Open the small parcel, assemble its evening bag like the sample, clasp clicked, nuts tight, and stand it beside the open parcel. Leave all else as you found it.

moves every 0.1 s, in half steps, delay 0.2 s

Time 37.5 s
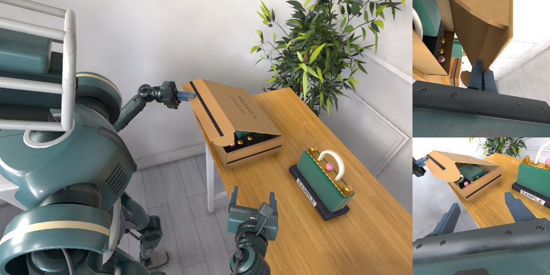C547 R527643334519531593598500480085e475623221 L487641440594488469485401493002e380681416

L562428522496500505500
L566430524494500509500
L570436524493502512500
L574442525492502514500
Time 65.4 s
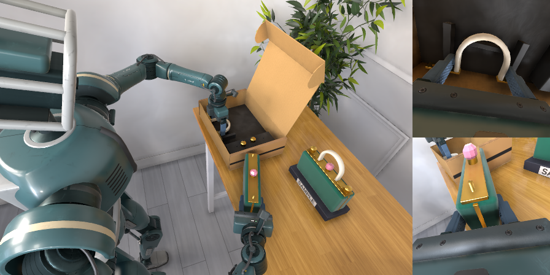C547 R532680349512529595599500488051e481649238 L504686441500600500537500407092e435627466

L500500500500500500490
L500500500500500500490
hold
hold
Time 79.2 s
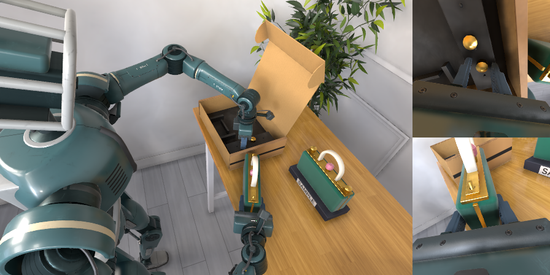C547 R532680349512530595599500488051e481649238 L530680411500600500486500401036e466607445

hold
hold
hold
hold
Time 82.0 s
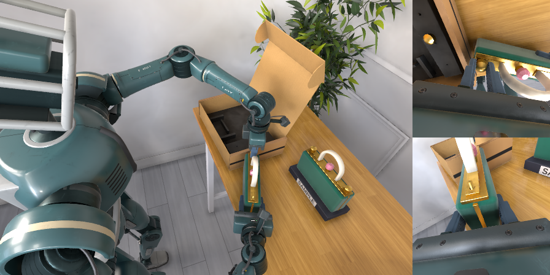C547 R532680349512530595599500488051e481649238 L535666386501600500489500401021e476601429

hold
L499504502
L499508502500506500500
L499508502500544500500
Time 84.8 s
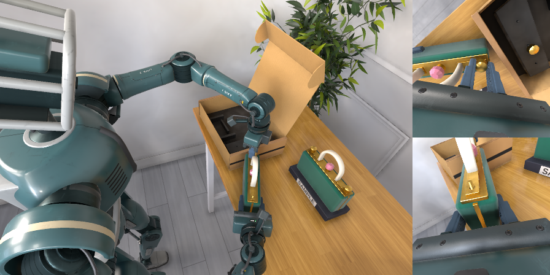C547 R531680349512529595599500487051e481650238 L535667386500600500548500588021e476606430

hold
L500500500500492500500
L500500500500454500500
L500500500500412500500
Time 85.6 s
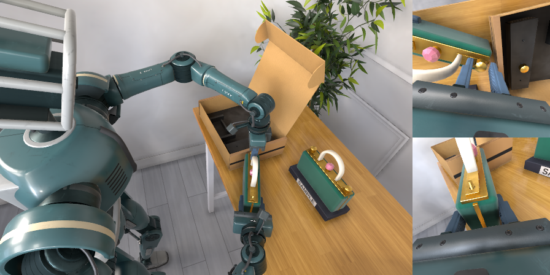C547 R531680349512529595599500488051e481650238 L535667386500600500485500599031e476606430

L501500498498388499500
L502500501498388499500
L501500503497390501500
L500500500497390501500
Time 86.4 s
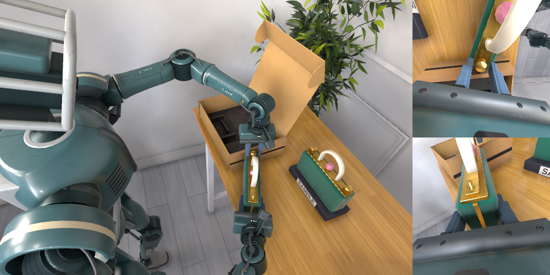C547 R532680349512529595599500488051e481650238 L535667386500600500403500477031e476604430

L500502500499388502500e499488497
L500500500500388500500
L500498500500388500500
L500500500498390499500
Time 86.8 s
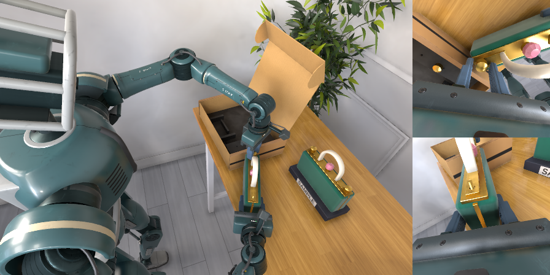C547 R532680349512529595599500488051e481649238 L535667386500600500452500412031e476602429

L502500501498388499500
L500500500500388500500
L500502500499388502500
L500500500499390502500
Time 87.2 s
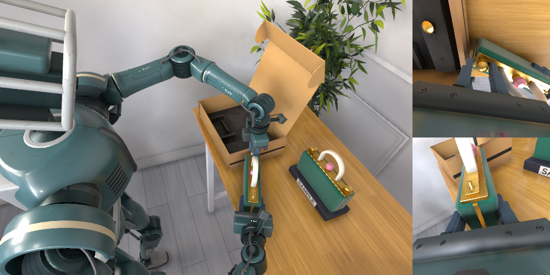C547 R532680349512529595599500488051e481650238 L535667386500600500532500405031e476600429

L502500501500390500500
L500500500500388500500e500484496
L500502500500388500500
L500500500500388500500
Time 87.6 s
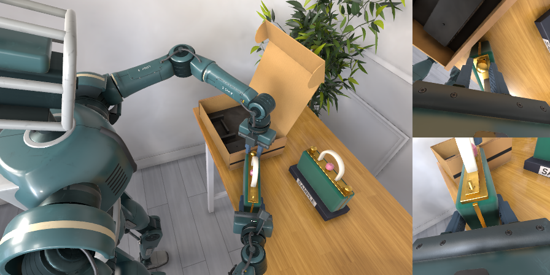C547 R532680349512529595599499487051e481649238 L535667386500600500591500459031e476598429

L501500498498388499500
L500500500500396500500
L500500500499434502500
hold
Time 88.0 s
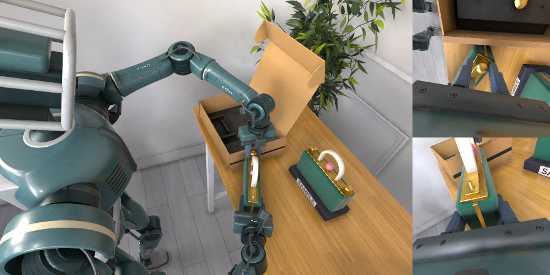C547 R532680349512530595599500487051e481650238 L535667386501600500592499540031e476596428

hold
hold
L500502500500500500469
hold
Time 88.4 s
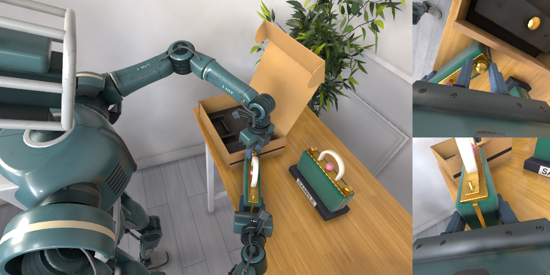C547 R532680349512530595599500488051e481649238 L535667386500600500582500557031e476596428

hold
L500500500
hold
hold
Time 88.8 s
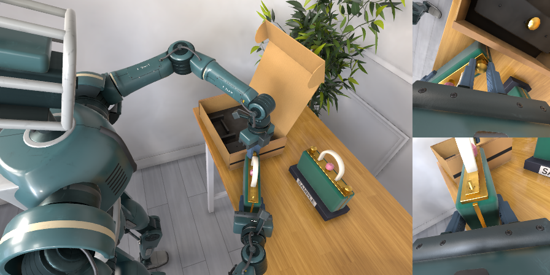C547 R532680349512530595599500488051e481649238 L535667386500600500582500557021e476596428

L500500500500526500500
L500500500500570500500
L500500500501600498500
L500500500501608498500
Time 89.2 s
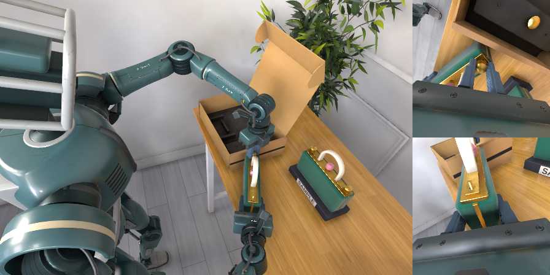C547 R532680349512530595599500488051e481649238 L535667386500600500590500544021e476597428

L500498500500612500500
L501498498500612500500
L501498498501612498500
L500498500501612498500e499500502
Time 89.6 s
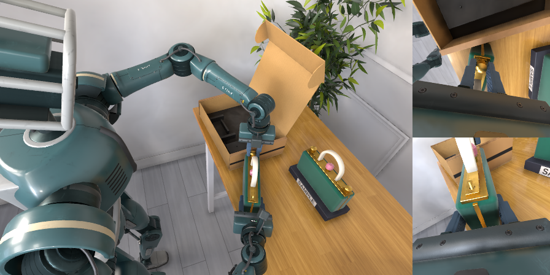C547 R532680349511530595599500488051e481650238 L535667386500600500594500466021e476599429

L500500500500612500500
L502498501500612500500
L500498500501612498500
L500498500501612498500
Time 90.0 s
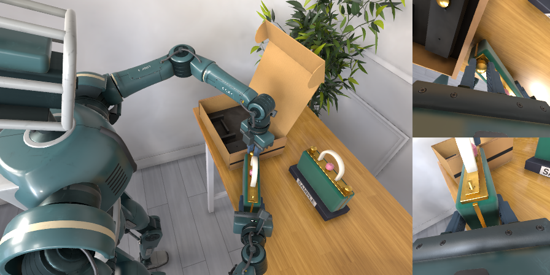C547 R531680349511530595599499488051e481650238 L535667386500600500538500408021e476601429

L499498502500610500500
L501498503500612500500
L501498503501612498500
L501498503501610498500
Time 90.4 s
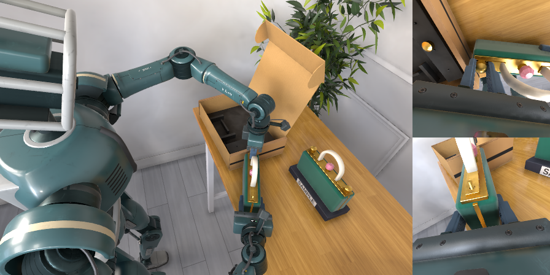C547 R531680349511530595599500489051e481650238 L535667386500600500458500409021e476603430

L501498503503612499500
L503498503503612499500
L503498503503612499500
L503498503501610498500
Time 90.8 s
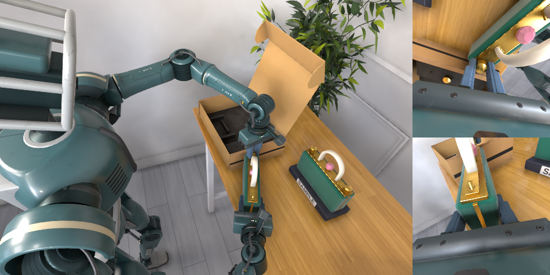C547 R531680349511530595599500488051e481650238 L535667386500600500404500470021e476604430

L503498503501612498500e500494500
L503496503501612498500
L503496503501612498500
L503496503501612498500
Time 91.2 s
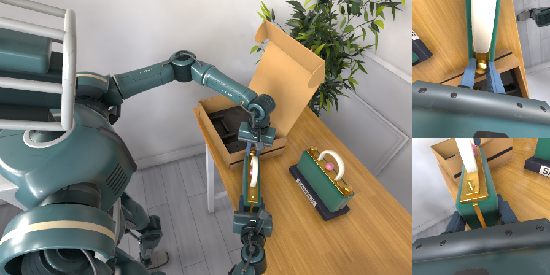C547 R531680349512530595599500488051e481649238 L535667386500600500413500550021e476605430

L503496503501612498500
L503496503501610498500
L504496501501610498500
L504496501501610498500
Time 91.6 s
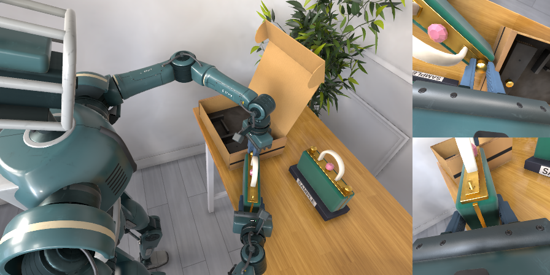C547 R531680349512529595599500487051e481650238 L535667386499600500479500598021e476606430

L504498501499586497500
L504498501499544497500
hold
L502496501
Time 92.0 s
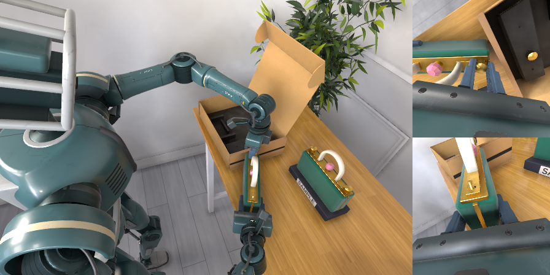C547 R531680349512530595599500487051e481649238 L535667386500600500546501589021e476607430

hold
L502496501501498498510
hold
hold
L502498501500500500500
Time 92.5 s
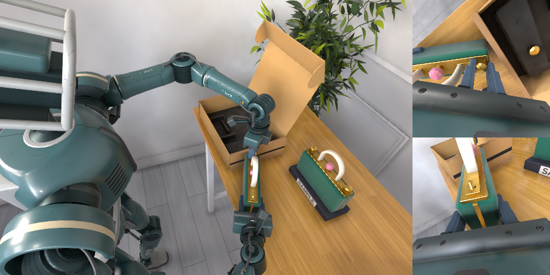C547 R531680349512529595599500487051e481650238 L535667386500600500547500588021e476607430

hold
hold
hold
hold
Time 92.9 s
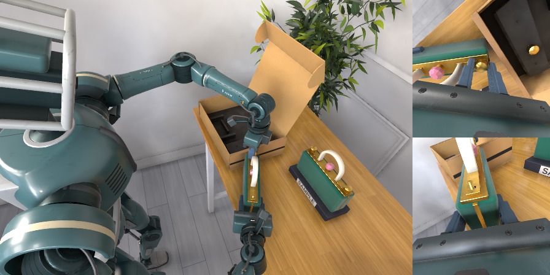C547 R531680349512530595599500488051e481649238 L535667386500600500547500588031e476607430

L500502500500476500500
L500502500500432500500
L500500500500400500500
L501500498500390500500
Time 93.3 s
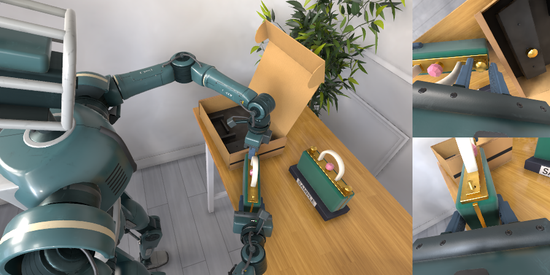C547 R532680349512530595599500488051e481649238 L535667386500600500526500597031e476607430

L501500498497388501500e501492498
L500502500497388501500
L499500502500388500500
L500500500500388500500
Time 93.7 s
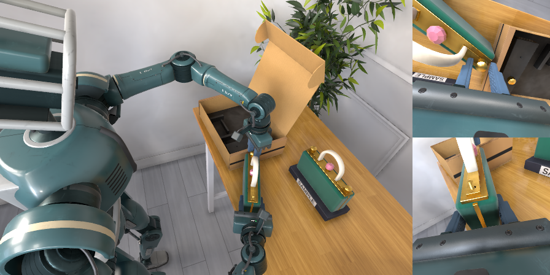C547 R532680349512529595599500488051e481650238 L535667386500600500447500585031e476605430

L501500498500388500500
L502502501497388501500
L502500501498388499500e501488498
L500500500500390500500
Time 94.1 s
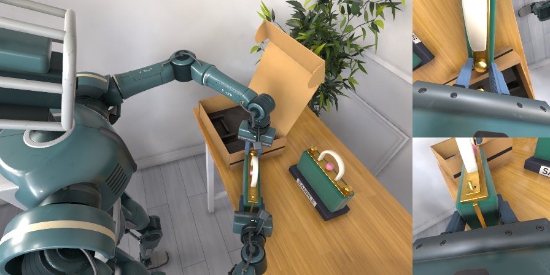C547 R532680349512530595599500488051e481649238 L535667386500600500402500517031e476605430

L499500497499390502500
L500502500499388502500
L501500503500388500500
L500500500500388500500
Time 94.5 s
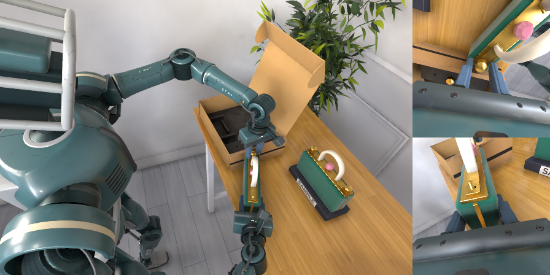C547 R532680349512530595599500488051e481649238 L535667386500600500421500439031e476603429

L500500500498388499500
L500500500498388499500
L500500500500390500500
L500500500499388502500e500486496
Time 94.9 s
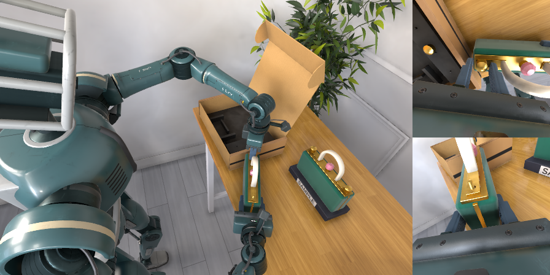C547 R532680349512530595599500488051e481649238 L535667386500600500491500400031e476602430

L500500500499388502500
L502500501500388500500
L500502500500390500500
L500502500500390500500
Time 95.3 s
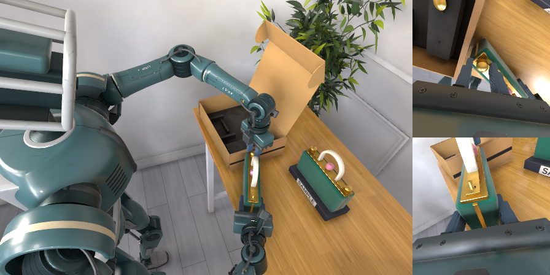C547 R532680349512530595599500488051e481649238 L535667386500600500568500426031e476599429

L500500500500388500500
L500498500500388500500
L500500500498388499500
L501502498497390501500
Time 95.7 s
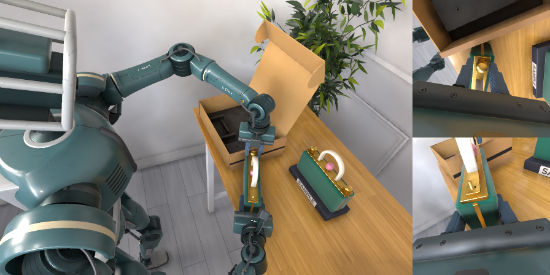C547 R532680349512530595599500488051e481649238 L535667386500600500600500500031e476598428

L500502500499414502500
L500500500500456500500
L500500500500488500500
hold
